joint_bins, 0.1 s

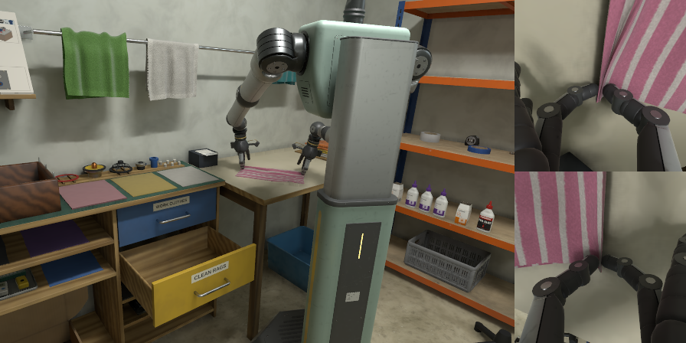R joints 17 -7 -2 77 -20 -83 39, 599 -105 788, 18 16 -97, 95 -30 12, 1, tips 0 -10 145, 23 90 139, 0 9 146, -23 90 139. L joints 58 3 -7 11 -31 -58 12, 721 189 786, 11 -15 -98, -95 29 -15, 3, tips 0 12 144, 23 -89 139, 0 -9 146, -23 -88 140. Torso joints 821. Base. Camera -994 540 1286, 93 -23 -29, -23 -97 6

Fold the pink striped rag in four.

129 128 128 126 128 129 128 21 128 127 129 128 128 128 128 132 129 128 131 125 124 128 132 134 131 127 124 28 128 131 128 128 125 126 128 125 128 128 124 125 128 128 128 128
